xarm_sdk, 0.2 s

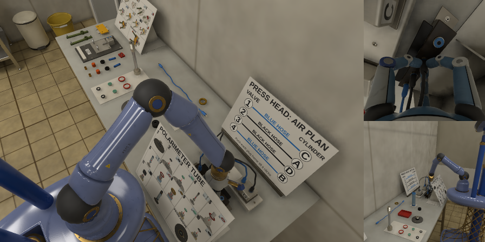R 471 -123 49, 0 1 -100, -100 4 0, 10, tips 0 -14 131, 11 6 130, -10 6 131. Base. Camera 160 -317 982, 35 47 -81, 80 -60 0
arm.set_servo_cartesian([470.9, -123.5, 48.9, -180.0, 0.6, -92.4])
arm.set_gripper_position(57)
arm.move_thumb(0.0, -13.8, 131.3)
arm.move_index(11.3, 6.1, 130.2)
arm.move_middle(-10.1, 6.1, 130.6)
base.move(0.0, 0.0, 0.0)

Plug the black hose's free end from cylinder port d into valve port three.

arm.set_servo_cartesian([470.5, -125.6, 47.7, -180.1, 0.5, -92.4])
arm.set_gripper_position(0)
arm.move_thumb(0.0, 0.9, 121.2)
arm.move_index(-8.2, -4.4, 115.0)
arm.move_middle(8.7, -5.3, 114.8)
